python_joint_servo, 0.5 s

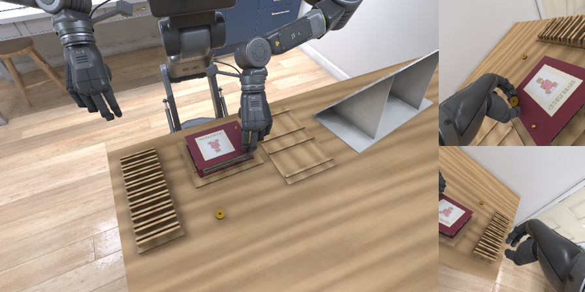R joints 95 75 -95 128 -121 67 -121, 421 -289 197, 0 0 -100, 100 1 0, 10, tips 15 34 124, 24 59 125, 7 59 125, -10 40 66, -22 39 60. L joints 73 25 -92 100 36 -68 73, 497 16 61, 1 -1 -100, -98 22 -1, 27, tips 15 -25 124, 24 -68 125, 6 -68 125, -10 -40 66, -21 -39 60. Torso joints 324. Base. Camera 864 -180 556, -59 19 -79, 31 95 0
right.servo_j([1.656, 1.311, -1.653, 2.240, -2.115, 1.174, -2.105])
right.gripper.move(0.010)
right.move_thumb(0.015, 0.034, 0.124)
right.move_index(0.024, 0.059, 0.125)
right.move_middle(0.007, 0.059, 0.125)
right.move_ring(-0.010, 0.040, 0.066)
right.move_little(-0.022, 0.039, 0.060)
left.servo_j([1.268, 0.433, -1.612, 1.738, 0.621, -1.192, 1.274])
left.gripper.move(0.027)
left.move_thumb(0.015, -0.025, 0.124)
left.move_index(0.024, -0.068, 0.125)
left.move_middle(0.006, -0.068, 0.125)
left.move_ring(-0.010, -0.040, 0.066)
left.move_little(-0.021, -0.039, 0.060)
torso.move(0.324)
base.move(0.000, 0.000, 0.000)

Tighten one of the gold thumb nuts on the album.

right.servo_j([1.656, 1.308, -1.653, 2.242, -2.117, 1.177, -2.101])
right.move_thumb(0.016, 0.034, 0.125)
right.move_middle(0.007, 0.060, 0.125)
right.move_little(-0.021, 0.039, 0.059)
left.servo_j([1.204, 0.230, -1.535, 1.607, 0.542, -1.690, 1.785])
left.move_thumb(0.015, -0.026, 0.124)
left.move_ring(-0.010, -0.041, 0.065)
